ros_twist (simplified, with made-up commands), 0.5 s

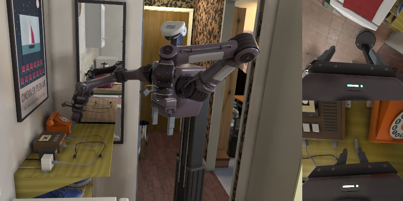R 503 -505 79, 24 -7 -97, -24 -97 1, 34. L 318 356 376, 0 0 -100, 0 -100 0, 110. Base. Camera 797 1174 732, -45 -86 -26, -89 45 5

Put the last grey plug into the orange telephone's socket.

right_twist: {linear: {x: 0.008, y: -0.030, z: -0.032}, angular: {x: 0.03, y: 0.06, z: 0.05}}
right_gripper: {position: 0.034}
left_twist: {linear: {x: 0.001, y: -0.001, z: 0.000}, angular: {x: 0.00, y: 0.00, z: 0.00}}
left_gripper: {position: 0.110}
cmd_vel: {linear: {x: 0.000, y: 0.000}, angular: {z: 0.000}}
